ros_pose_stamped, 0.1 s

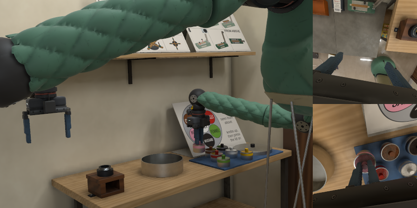R 871 -201 919, 1 0 -100, 13 -99 0, 15. L 630 563 1084, 0 0 -100, 0 -100 0, 110. Base. Camera -499 846 1295, 85 -51 -11, -52 -86 -4
right_pose: {position: {x: 0.8708, y: -0.2012, z: 0.9195}, orientation: {x: -0.998, y: -0.066, z: -0.003, w: 0.001}}
right_gripper: {position: 0.0150}
left_pose: {position: {x: 0.6303, y: 0.5626, z: 1.0836}, orientation: {x: 1.000, y: 0.000, z: -0.002, w: 0.001}}
left_gripper: {position: 0.1100}
base: {forward: 0.0000, left: 0.0000, turn_left: 0.000}

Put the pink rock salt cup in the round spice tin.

right_pose: {position: {x: 0.8649, y: -0.1787, z: 0.9567}, orientation: {x: -0.998, y: -0.066, z: -0.002, w: 0.001}}
right_gripper: {position: 0.0005}
left_pose: {position: {x: 0.6301, y: 0.5623, z: 1.0840}, orientation: {x: 1.000, y: 0.000, z: -0.002, w: 0.000}}
base: {forward: -0.0001, left: 0.0001, turn_left: 0.000}
